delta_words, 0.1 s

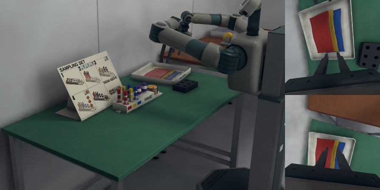R 240 746 2730, -23 97 12, 86 26 -44, 35. L 148 748 2547, -22 97 11, 86 25 -45, 35. Base. Camera 899, 0 36 93, 100 -1 0

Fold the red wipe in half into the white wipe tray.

R right 5 up 2 near 3 tipright 1 open 6 L right 3 up 3 near 4 tipright 1 open 6 B500500500
